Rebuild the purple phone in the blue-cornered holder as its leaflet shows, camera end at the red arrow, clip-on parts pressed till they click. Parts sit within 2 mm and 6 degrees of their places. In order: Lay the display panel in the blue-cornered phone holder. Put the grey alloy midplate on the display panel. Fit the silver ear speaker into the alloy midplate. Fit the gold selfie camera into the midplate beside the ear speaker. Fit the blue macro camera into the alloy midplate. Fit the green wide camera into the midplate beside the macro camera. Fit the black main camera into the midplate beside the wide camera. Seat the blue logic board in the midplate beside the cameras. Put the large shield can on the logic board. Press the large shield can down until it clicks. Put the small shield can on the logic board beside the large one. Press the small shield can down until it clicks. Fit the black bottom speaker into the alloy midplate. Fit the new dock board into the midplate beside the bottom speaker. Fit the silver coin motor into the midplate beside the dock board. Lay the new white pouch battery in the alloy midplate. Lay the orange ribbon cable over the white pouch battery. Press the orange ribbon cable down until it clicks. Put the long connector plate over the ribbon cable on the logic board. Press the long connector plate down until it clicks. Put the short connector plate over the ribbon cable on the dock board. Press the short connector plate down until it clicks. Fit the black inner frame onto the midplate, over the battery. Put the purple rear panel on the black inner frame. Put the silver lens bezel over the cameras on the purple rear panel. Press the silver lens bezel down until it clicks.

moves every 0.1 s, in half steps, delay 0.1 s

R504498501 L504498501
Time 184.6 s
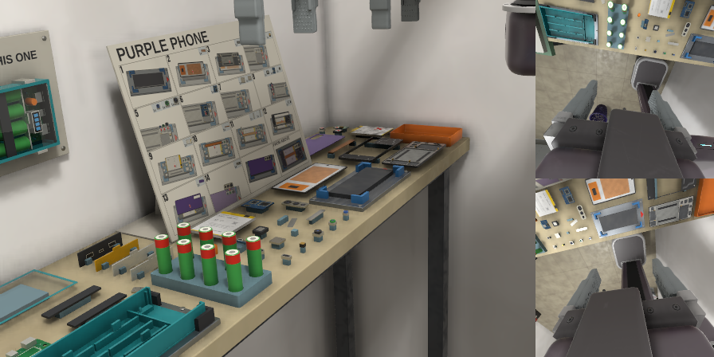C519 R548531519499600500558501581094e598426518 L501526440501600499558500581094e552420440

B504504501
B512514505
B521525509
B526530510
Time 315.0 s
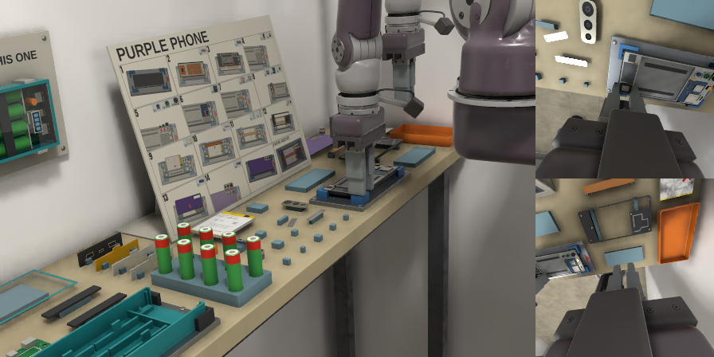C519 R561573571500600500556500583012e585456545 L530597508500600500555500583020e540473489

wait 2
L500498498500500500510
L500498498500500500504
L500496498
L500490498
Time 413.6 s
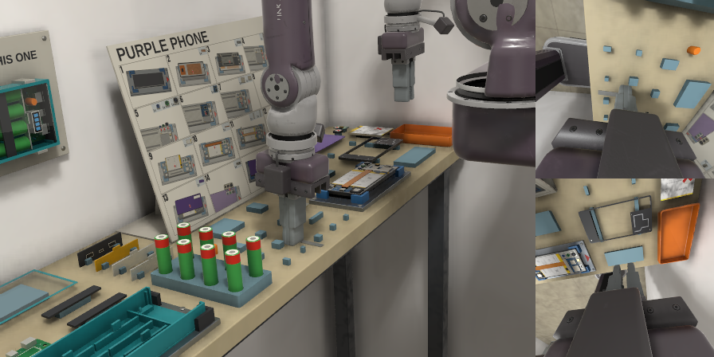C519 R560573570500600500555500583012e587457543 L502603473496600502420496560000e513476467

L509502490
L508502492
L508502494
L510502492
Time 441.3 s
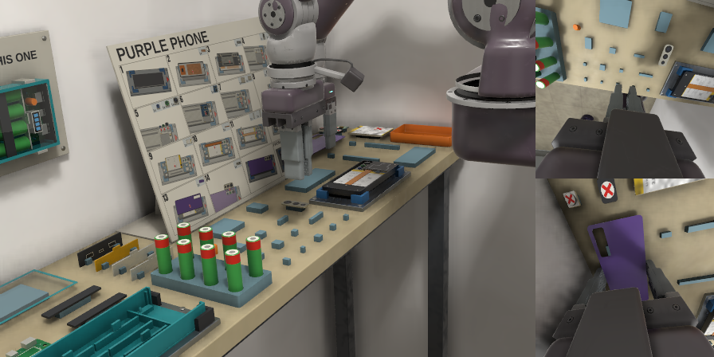C519 R517600598500600500583500444072e559500562 L504580481500600500555500583012e524456466

R502476499
R502456499
R507444496
R527448482
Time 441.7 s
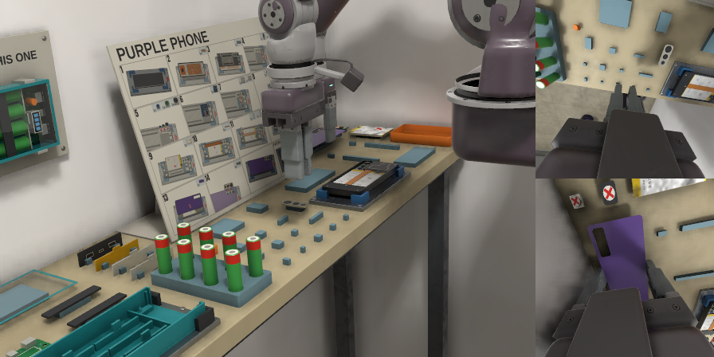C519 R517595598500600500583500444072e559496562 L504580481500600500555500583012e524456466

R547460468
R568476451
R580490437
R578496429
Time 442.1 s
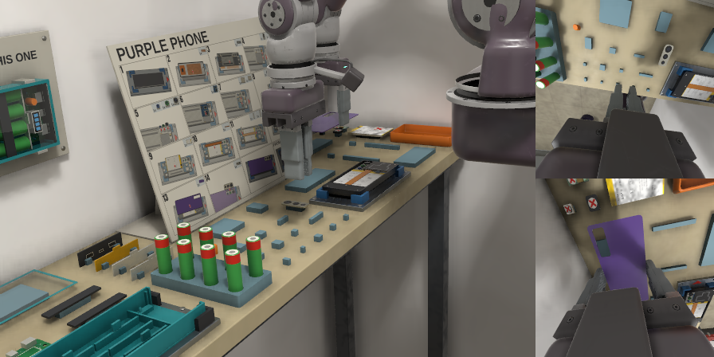C519 R526587592499600500583501444072e565482558 L504580481500600500555500583012e524456466

R568498424
R557498421
R545498420
R533498418
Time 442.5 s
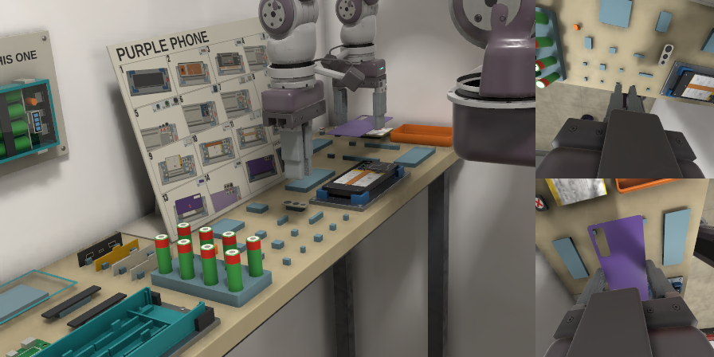C519 R541586576500600501583501444072e571471550 L504580481500600500555500583012e524456466

R521498417
R507498413
R498500411
R483504409
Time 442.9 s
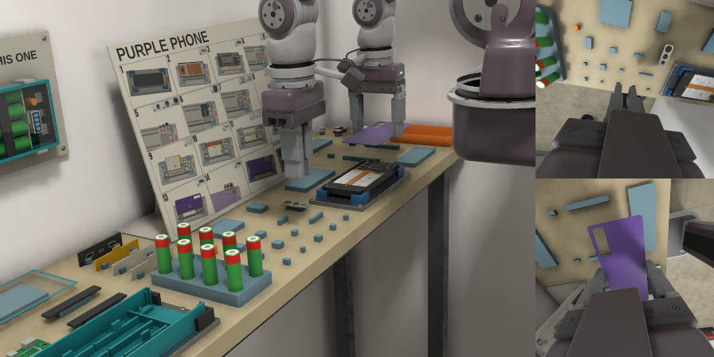C519 R546586560500600501583500444072e572467540 L504580481500600500555500583012e524456466

R473510409
R466518411
R461524418
R463524435
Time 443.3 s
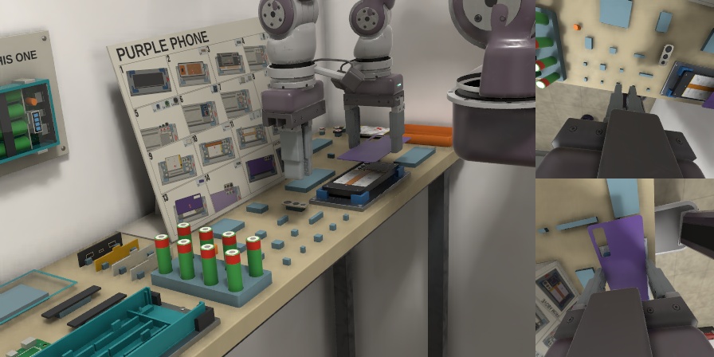C519 R540589538501600501583500444072e566468529 L504580481500600500555500583012e524456466

R471520452
R483512471
R491504487500498502500
R497500495
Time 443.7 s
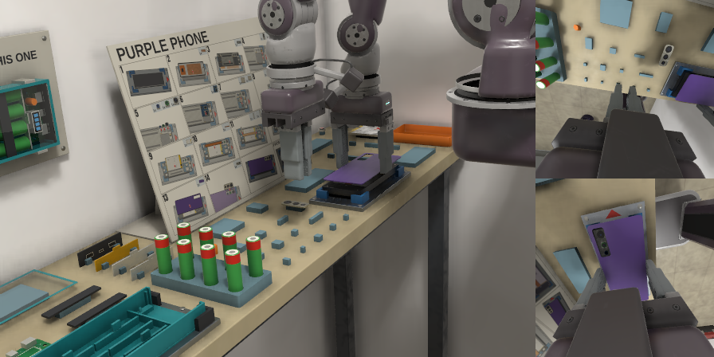C519 R534593527501600500583499444072e561472522 L504580481500600500555500583012e524456466

hold
hold
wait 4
R500502500
R500504500500502500500
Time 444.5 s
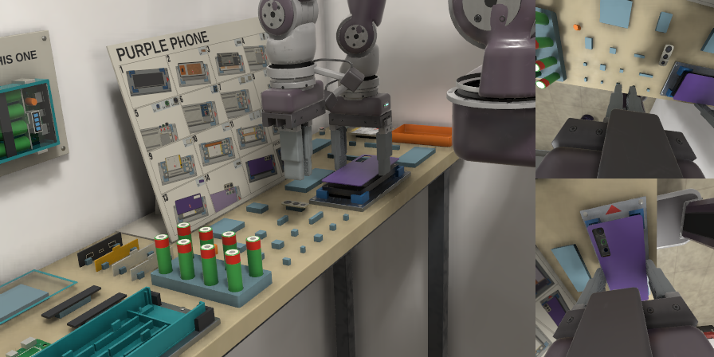C519 R533593527500600500583500445072e561472522 L504580481500600500555500583012e524456466

R502504500
R502504500
R502504500
R502506499
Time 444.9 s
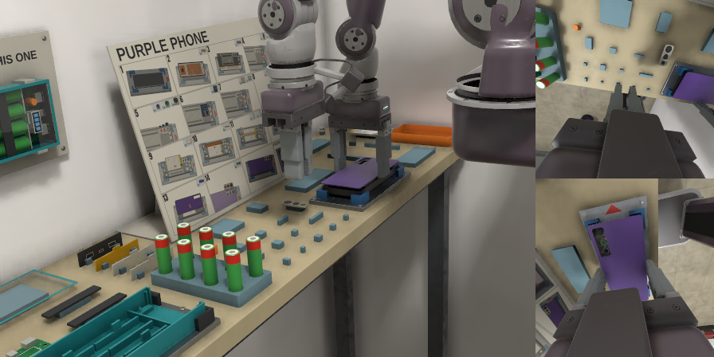C519 R533595527500600500583500444072e560473522 L504580481500600500555500583012e524456466

R502508499
R502508500
R502510500
R502514500
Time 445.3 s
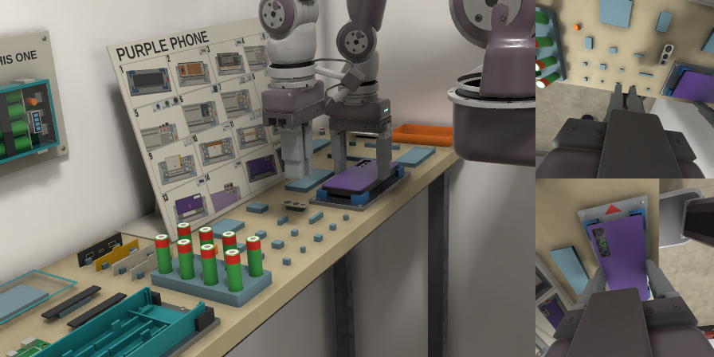C519 R533595527500600500583500444072e559474522 L504580481500600500555500583012e524456466

R502516500
R502516499
hold
hold
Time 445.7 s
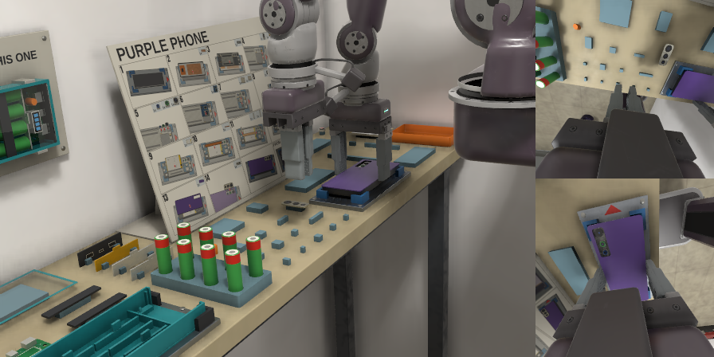C519 R533596527500600500583500444072e559474522 L505580481500600500555500583012e524456466

hold
R500508498
R500500498
R500498498
R500498498500500500510
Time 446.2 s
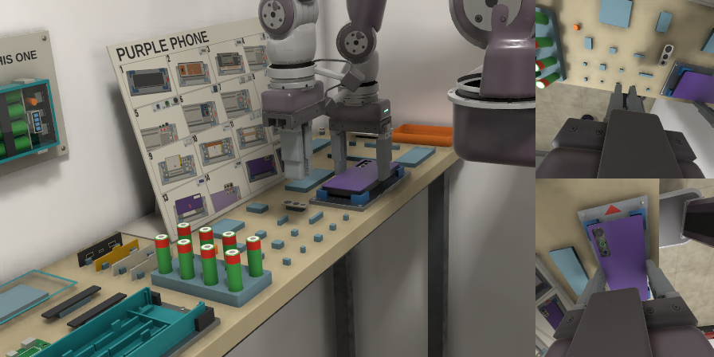C519 R533596527500600500583500444072e559474522 L504580481500600500555500583012e524456466

hold
hold
hold
hold
R502490500
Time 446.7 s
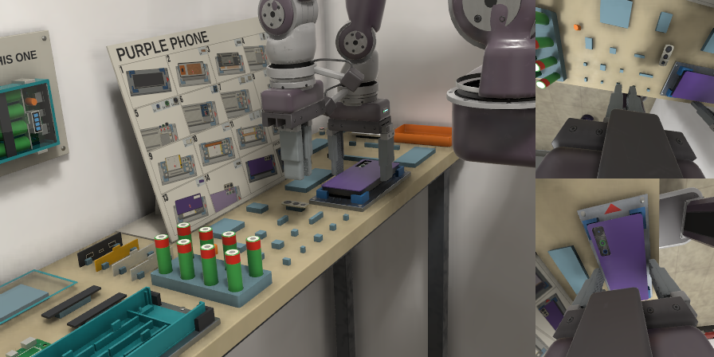C519 R533596527500600500583500444082e559474522 L504580481500600500555500583012e524456466

R502478500
R504454501500496500500
R505430503500492500460
R510422511500482500460
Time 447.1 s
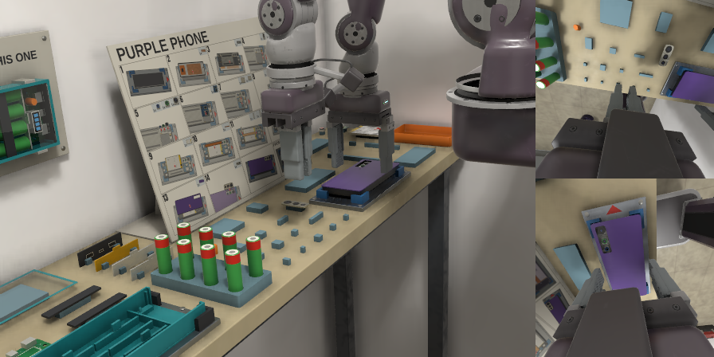C519 R533590527500600500584500445082e562470522 L504580481500600500555500583012e524456466

R514424518500470500479 L502498500500500502522
R520444528500464498500 L501498511
R524466537500464498500 L502498525
R525482539499462498500 L499500555
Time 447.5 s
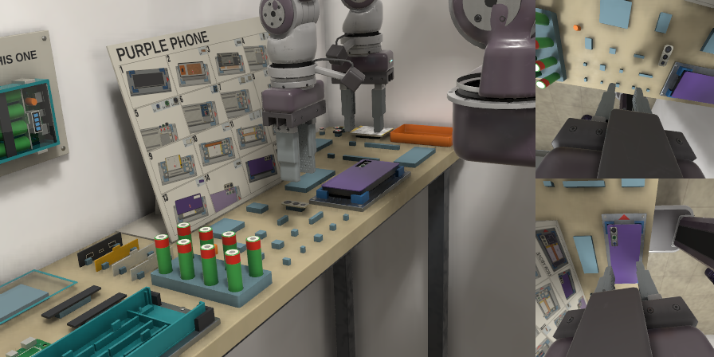C519 R536575531499600500593501463040e572459523 L504580482500600500555500583034e524456467

R527492540500462498500 L496500583
R527498540500464500500 L498508592
R527500540500464500500 L498522584
R527500540500464498500 L498552559
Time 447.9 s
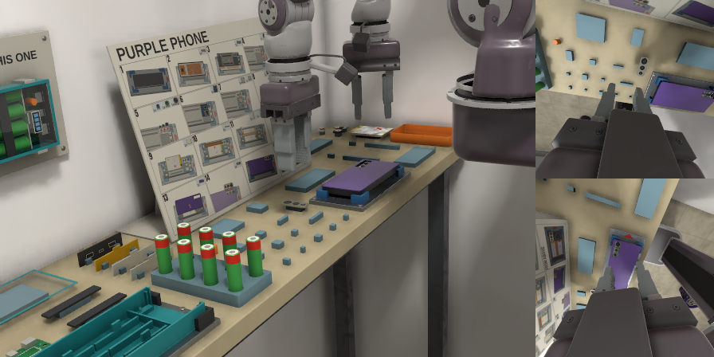C519 R541573540500600500600500490040e577457527 L503581498499600499555501583034e526460475

R526498537500464498500 L500576533
R524498537502464500500 L500564515
R526498537502464500500 L500536502
R528498536500464500500 L500516498
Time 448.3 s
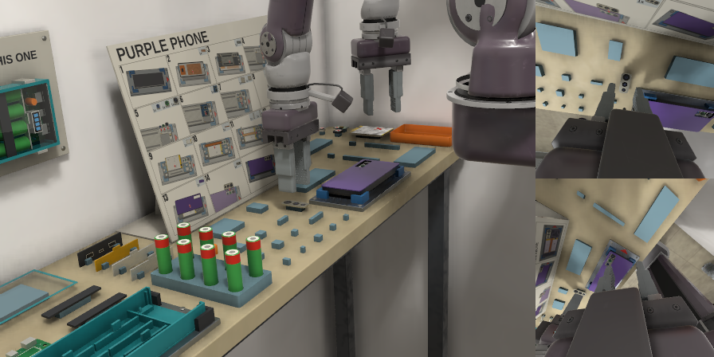C519 R547573549500600500598500518040e580456532 L503594507500600499555501583034e522472485

R528498536500464498500
R528500538502464499500
R525500539500464500500
R526498537500464500500
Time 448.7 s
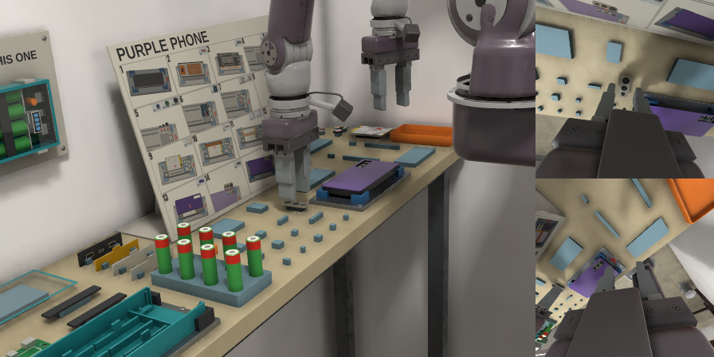C519 R552573557500600500589500545040e583456536 L503597507500600500555501583034e521474486

R526498537502464499500 L502498499
R524498535502464499500
R521498530500464500500
R517498525500466500500
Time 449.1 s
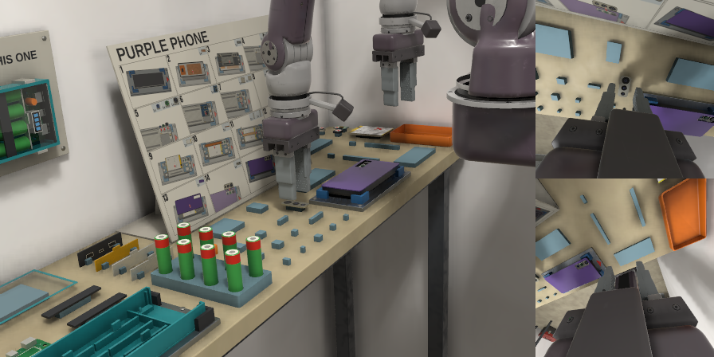C519 R558573566500600500573500568040e585457541 L503597507499600500555501583034e522474486

R512500517502470500500
R506500508502480499500
R504498501500490498500
hold
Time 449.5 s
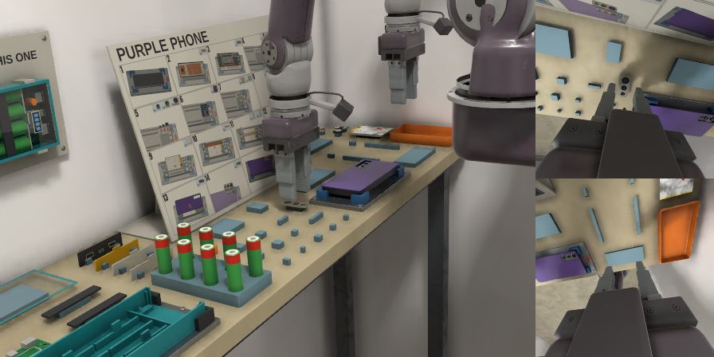C519 R560573570500600500557500582040e587457543 L503597507499600500555501583034e522474486

hold
hold
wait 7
L500506498500500500493
L500514498
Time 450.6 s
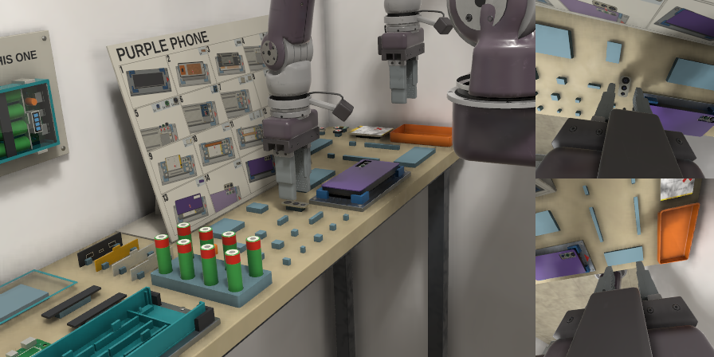C519 R561573570500600500555500583040e587457543 L503597507499600500555501583034e522474486

L500516498
L500514498
L500510498
L500506498
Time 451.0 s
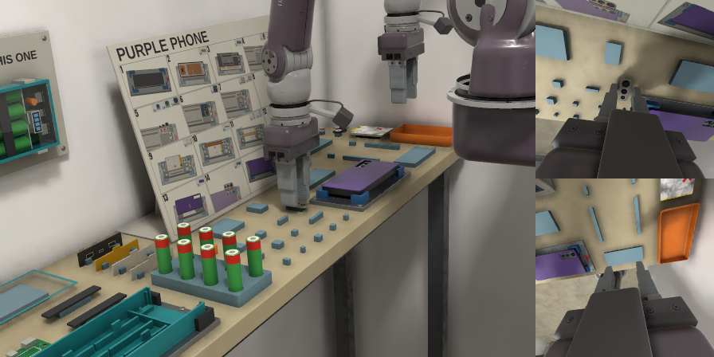C519 R561573570500600500555500583040e587457543 L503600507500600500555501583027e520477487

hold
hold
L500498498502498500487
hold
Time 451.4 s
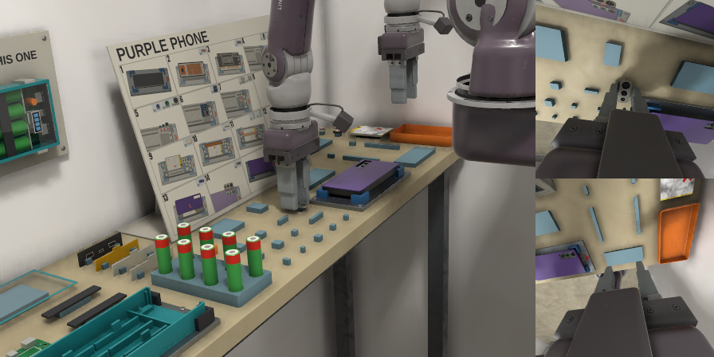C519 R561573570500600500555500583040e587457543 L503601507500600500555501583027e520477487

L500498498500500500500
hold
hold
L500500498500500500492
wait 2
L500490498
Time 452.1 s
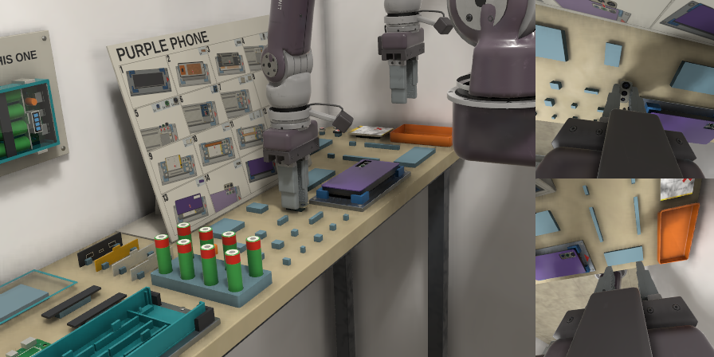C519 R561573570500600500555500583040e587457543 L503601507500600500555500584019e520477487

L502480499
L502468499500502500500
L504460501500508500500
L509468504500518498500
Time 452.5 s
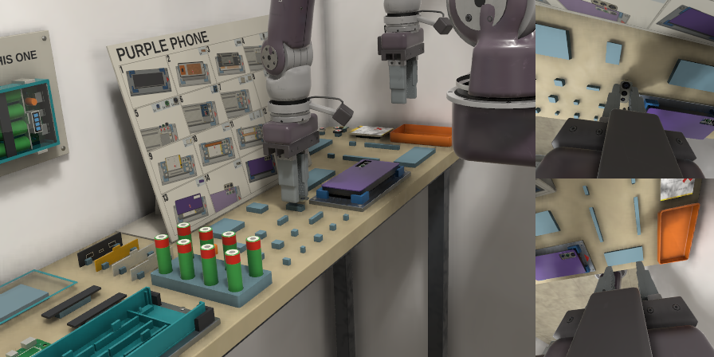C519 R561573570500600500555500583040e587457543 L503597507499600500555500583019e521474486

L514480512500530500500
L521490522500534500500
R500498498 L528496528500536500500
L530500528500536500500
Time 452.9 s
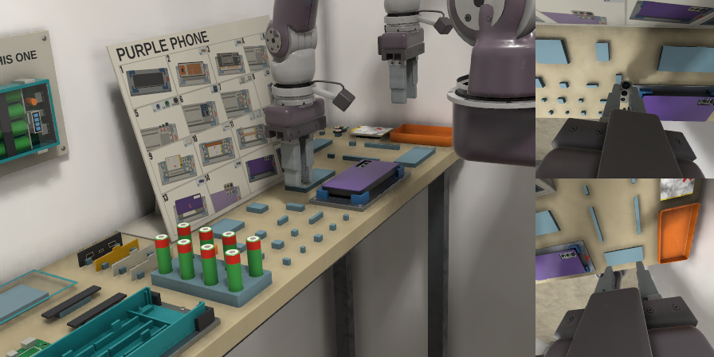C519 R561573570500600500555500583040e587457543 L506592510500600500571500571019e525471486

L532500529500536500500
L532498531500536498500
L530498530500536498500
L530498528500536500500
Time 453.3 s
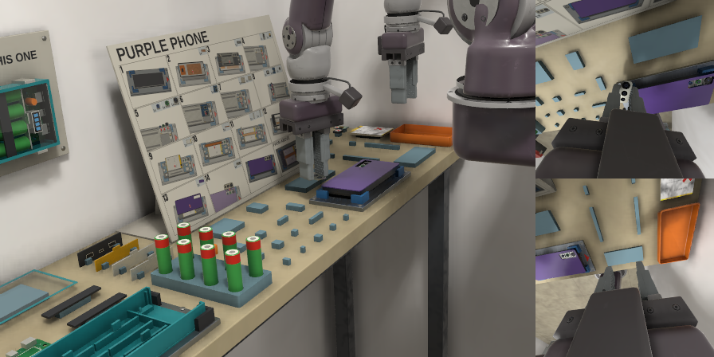C519 R561573570500600500555500583040e587457543 L512592517500600500588500548019e530472490

L530498530502536500500
L532498531502536500500
L532498529500538500500
L530498530500536498500
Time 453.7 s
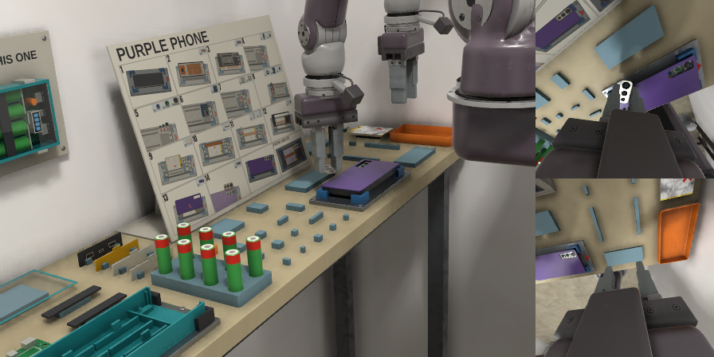C519 R561573570500600500555500583040e587457543 L518592523500600500597500525019e535473494

L530498530502536499500
L530498528502536500500
L532498529500536500500
L532498531500536500500
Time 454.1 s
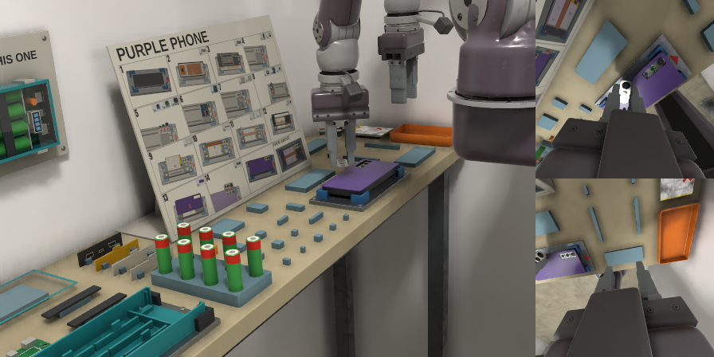C519 R561573570500600500555500583040e587457543 L526592531500600500600500493019e540474497

L530500528502536500500
L529502526502536499500
L525504523500536498500
L518506519500534500500
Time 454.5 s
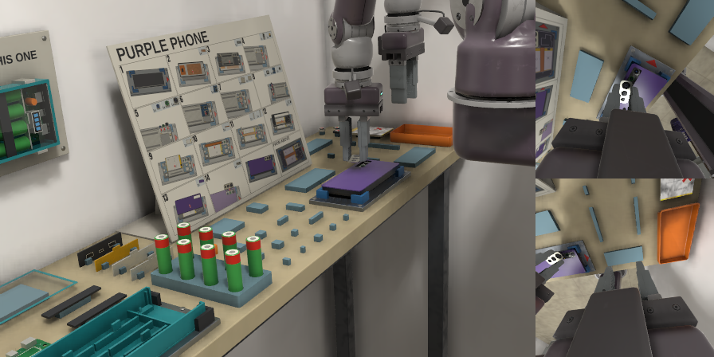C519 R561573570500600500555500583040e587457543 L532593538500600500594500466019e544476500

L513506514502530500500
L509502506502518500500
L504500501500510500500
hold
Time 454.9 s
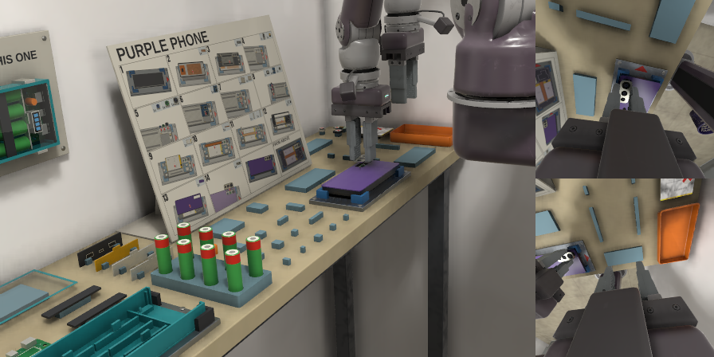C519 R561573570500600500555500583040e587457543 L535594541500600500585500447019e546479502

hold
hold
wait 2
L499498496
hold
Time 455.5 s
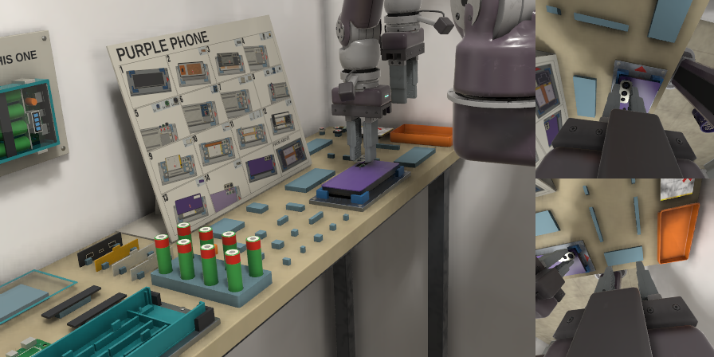C519 R561573570500600500555500583040e587457543 L535594541500600500583500445019e546479502

hold
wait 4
L501502496
L501506496
L500508498
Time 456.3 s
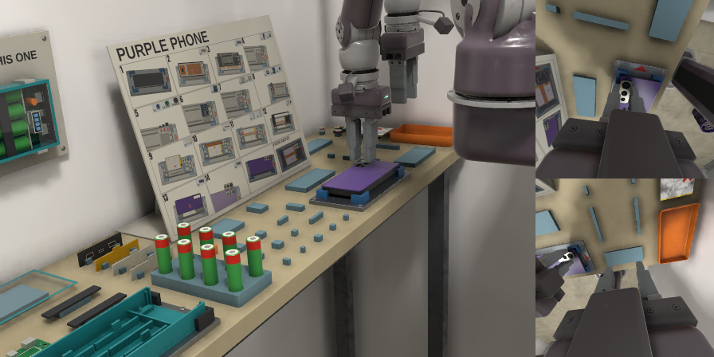C519 R561573570500600500555500583040e587457543 L535594541500600500583500445019e546479502

L502506499502500500500
hold
L501498496500500500510
L499498496500500500504
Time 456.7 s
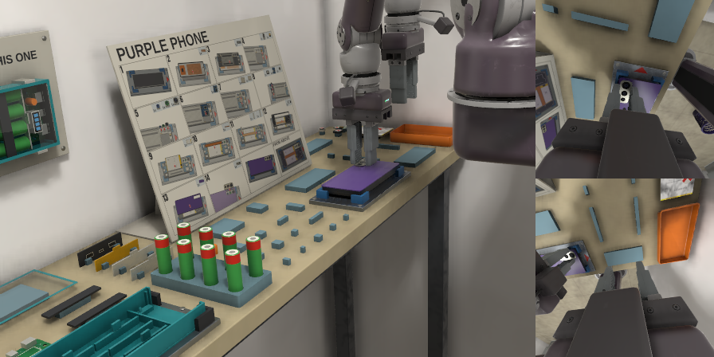C519 R561573570500600500555500583040e587457543 L536596541500600500583500445019e546480503

hold
L500498498
hold
L500494498
L499490498
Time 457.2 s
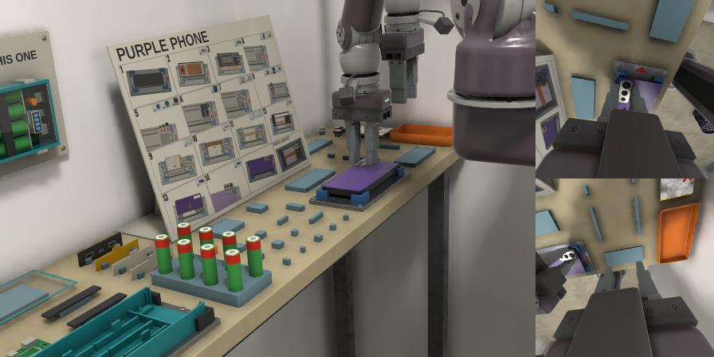C519 R561573570500600500555500583040e587457543 L535596541500600500583500445023e546480503

L491490504
L484494508
L485500509
L490502506
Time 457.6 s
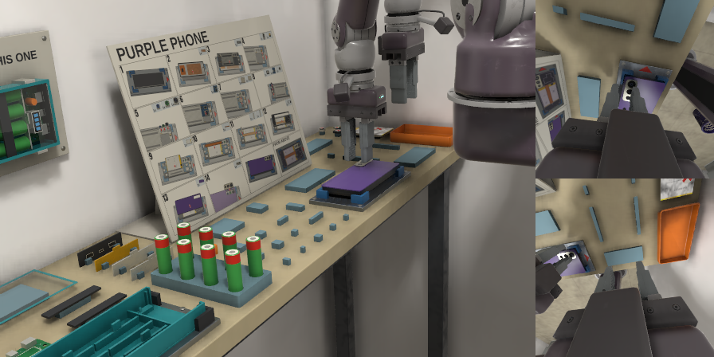C519 R561573570500600500555500583040e587457543 L533595542500600500583500445023e545480502

L495504503
L498506500
L500506498
L501510496
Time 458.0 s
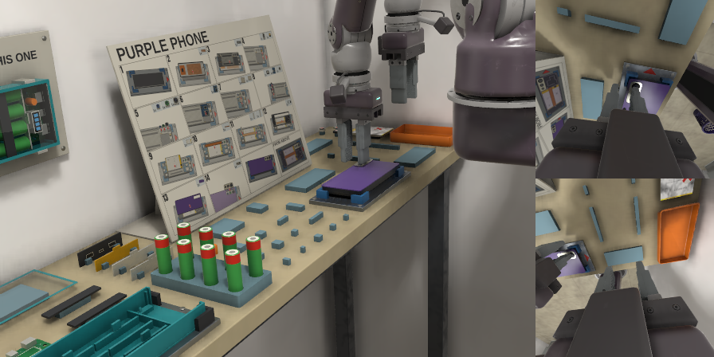C519 R561573570500600500555500583040e587457543 L532596543500600500583500445023e544481503

L501512496
L501514496
hold
hold
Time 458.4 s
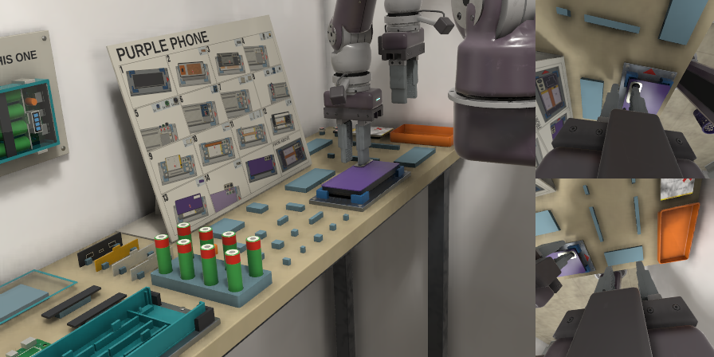C519 R561573570500600500555500583040e586457543 L532596543500600500583500445023e544482503

hold
L501502496
L501494496
L501484496
L501474496
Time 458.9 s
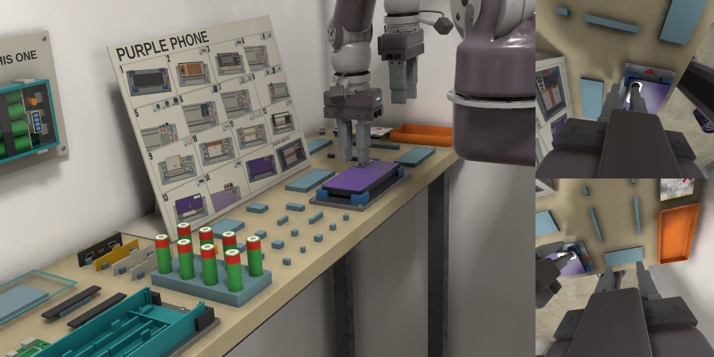C519 R561573571500600500555500583040e587457543 L532596543500600500583500445023e544481503

L501456494500498500500
L500440492500492500517
L494442482500480500500
L487456470500470500500
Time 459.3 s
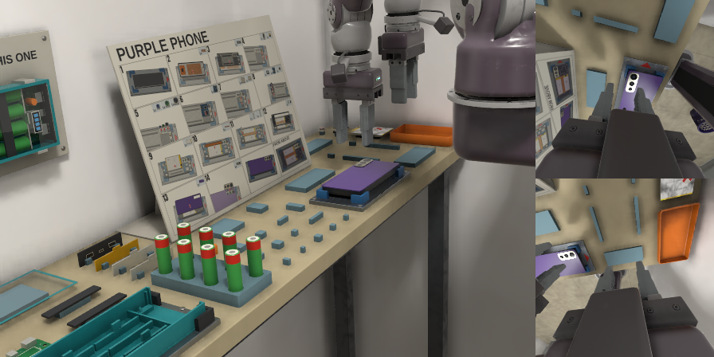C519 R561573570500600500555500583040e587457543 L532585543500600501586500449040e545475499

L480474456500464500500
L476488447500462500500
L475496442498464500500
L476498440498464500500
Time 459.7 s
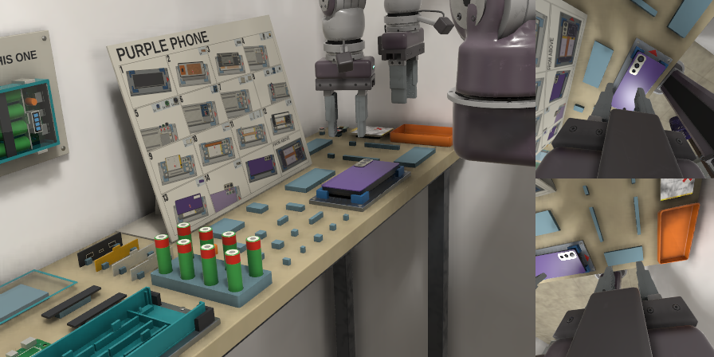C519 R561573570500600500555500583040e587457543 L527580533500600501596500474040e543467493

L476498440500464500500
L476498440500464500500
L476500440498464500500
L476500440498464500500
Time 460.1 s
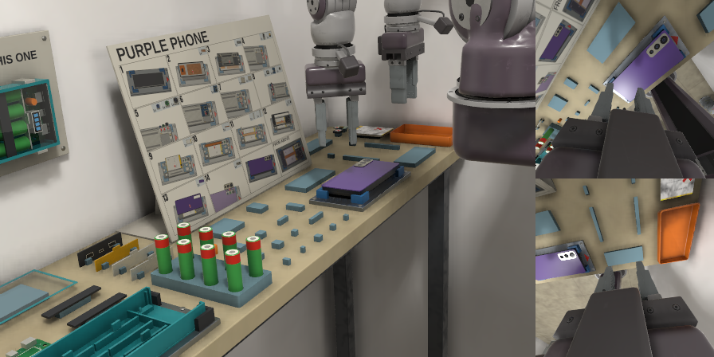C519 R561573570500600500555500583040e587457543 L522580520500600501600500501040e539463487

L476498440500464500500
L476498440500464502500
L476498440498464501500
L475500442498464500500
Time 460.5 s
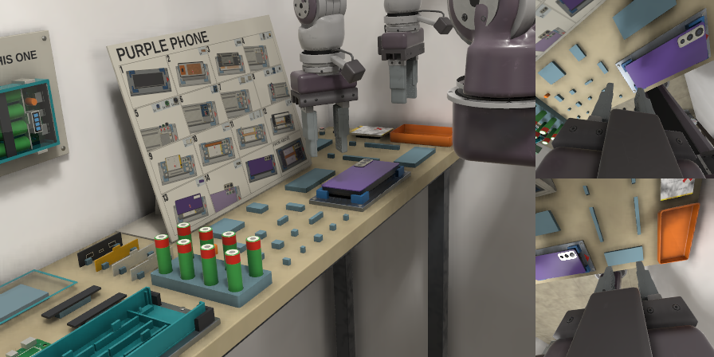C519 R561573570500600500555500583040e587457543 L516580507500600501596500529040e535460481

L475500442500464500500
L475498442500464500500
L475498442498464500500
Re500500498 L475500442498464501500e473492477
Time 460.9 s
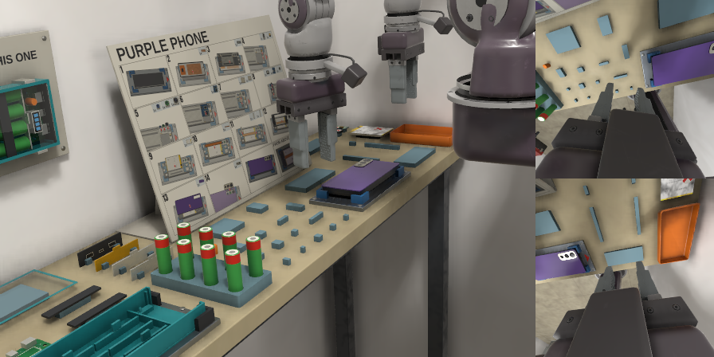C519 R561573570500600500555500583040e587457543 L510580495501600501584499555040e530458474

L479500445500464502500
L481498452500464502500
L483498461498466500500
L488500472498472500500
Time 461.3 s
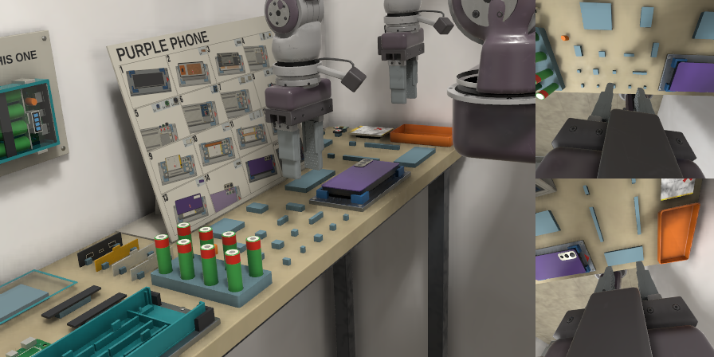C519 R560573570500600500555500583040e587457543 L506580484500600501565500576040e525456468

L494500484500482500500
L498498493500490502500
L501498496
hold
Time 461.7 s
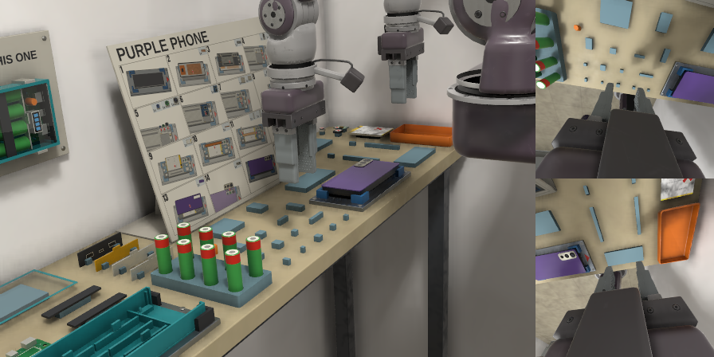C519 R560573570500600500555500583040e587457543 L504580481500600500555500583040e524456466

L500498498500500500500
L500498500
hold
hold
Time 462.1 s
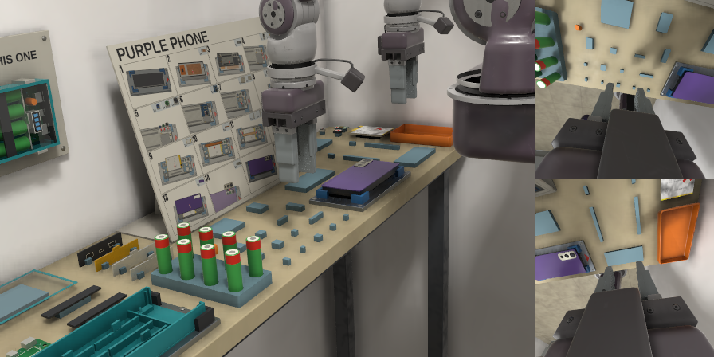C519 R560573570500600500555500583040e587457543 L504580481500600500555500583040e524456466

hold
hold
L502500500
hold
L502498499
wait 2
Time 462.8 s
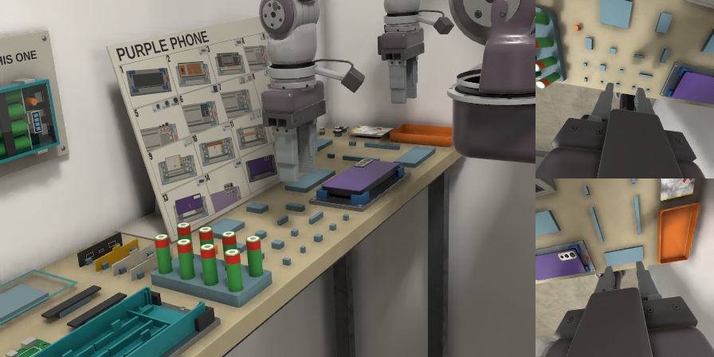C519 R560573570500600500555500583040e587457543 L504580481500600500555500583040e524456466

hold
hold
hold
hold
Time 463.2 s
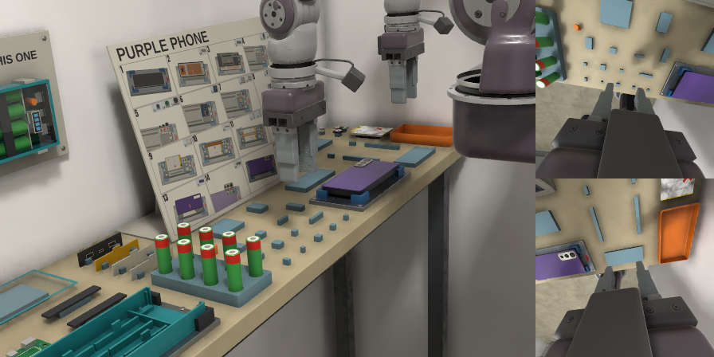C519 R560573570500600500555500583040e587457543 L504580481500600500555500583040e524456466

hold
hold
hold
hold
